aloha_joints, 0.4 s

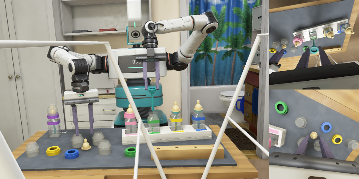R joints 109 28 -118 71 -67 79 22, 569 -207 946, 0 0 -100, 26 -97 0, 45. L joints 133 24 -108 103 109 -78 74, 469 71 1097, 34 0 -94, 0 100 0, 36. Torso joints 344. Base. Camera 1524 50 1285, -98 -5 -18, -4 100 -5
[2.315, 0.415, -1.885, 1.802, 1.899, -1.355, 1.293, 0.28, 1.910, 0.482, -2.054, 1.232, -1.177, 1.381, 0.377, 0.35, 0.344, 0.000, 0.000, 0.000]

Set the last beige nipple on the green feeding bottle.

[2.271, 0.417, -1.919, 1.846, 1.837, -1.300, 1.336, 0.26, 1.869, 0.477, -2.104, 1.252, -1.185, 1.296, 0.388, 0.35, 0.344, 0.000, 0.000, 0.000]
